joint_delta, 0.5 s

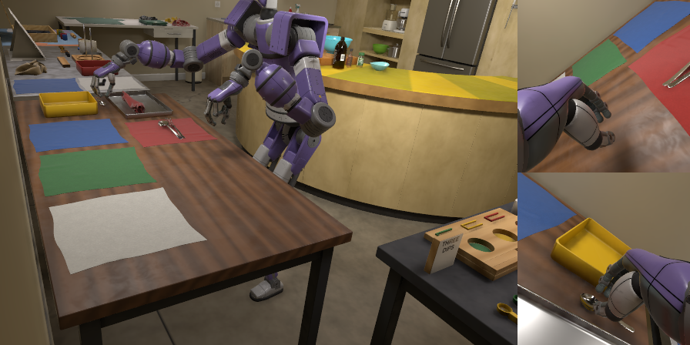R joints 59 43 -20 74 45 -61 3, 626 -382 932, 9 0 -100, 100 2 9, 14, tips 15 32 124, 24 61 125, 6 61 124, -10 40 65. L joints 24 44 2 143 36 -100 34, 384 253 989, 0 0 -100, -100 -2 0, 22, tips 15 -28 124, 24 -65 126, 7 -66 125, -10 -40 66. Torso joints 471. Base. Camera 953 1445 1409, -48 -77 -41, -86 50 8

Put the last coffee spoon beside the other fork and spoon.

R493492498487495517496502t500499500i500501500m500501500r500500501 L500500500500500500500501i500500500r500500500 B500500500
